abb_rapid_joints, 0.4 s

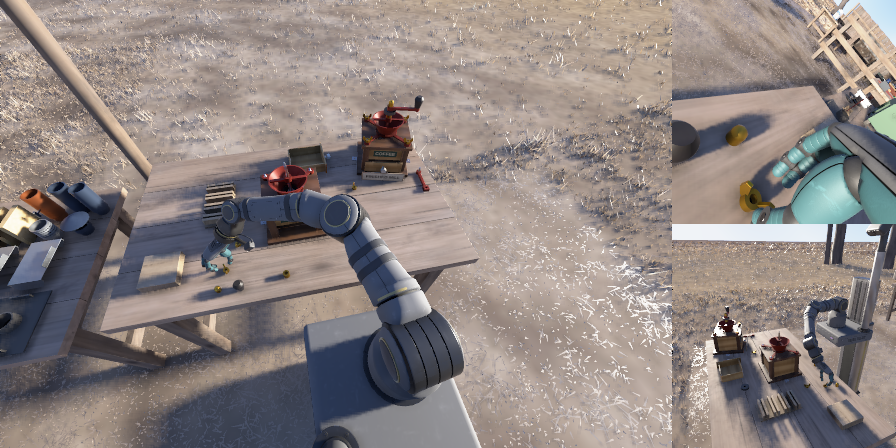R joints -7 82 62 62 -31 46 -65, 427 416 818, -1 3 -100, -31 95 3, 30, tips 13 18 105, 17 61 105, 3 60 106. Torso joints 563. Base. Head -11 54. Camera 11 145 1525, 57 -12 -81, -20 -98 0
MoveAbsJ [-7.1,82.5,61.7,62.4,-31.5,45.8,-65.4], vmax, fine, tool0;
g_MoveTo 30.0;
Set_thumb [12.8,17.8,104.7];
Set_index [17.5,60.6,104.9];
Set_middle [3.3,60.3,105.7];
Set_torso [562.6];
Set_base [0.0,0.0,0.0];
Set_head [-11.5,54.3];

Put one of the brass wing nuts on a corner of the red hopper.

MoveAbsJ [-7.2,84.1,61.0,62.4,-31.8,44.4,-66.3], vmax, fine, tool0;
g_MoveTo 26.6;
Set_thumb [12.8,19.8,104.7];
Set_index [17.5,58.6,105.9];
Set_middle [3.3,59.3,105.7];
Set_base [0.0,-0.1,0.0];
Set_head [-11.5,54.2];
